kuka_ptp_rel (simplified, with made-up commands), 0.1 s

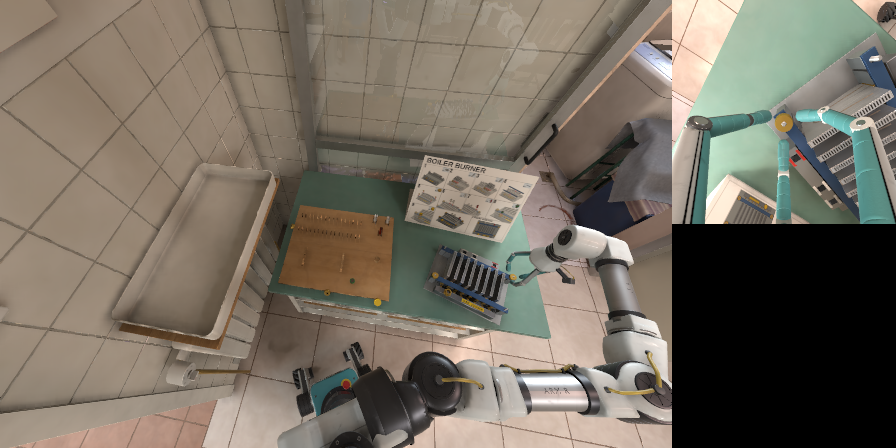R joints 89 118 -88 77 -85 85 76, 198 -768 73, 0 1 -100, 45 89 0, 38, tips 0 -24 199, 21 12 200, -24 13 200. Torso joints 247. Base. Camera 152 -38 994, 47 -18 -86, -36 -93 -1

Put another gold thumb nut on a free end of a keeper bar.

PTP_REL {A1 -0.52, A2 0.03, A3 1.31, A4 -0.09, A5 0.06, A6 0.90, A7 -0.02}
GRIP(37.3)
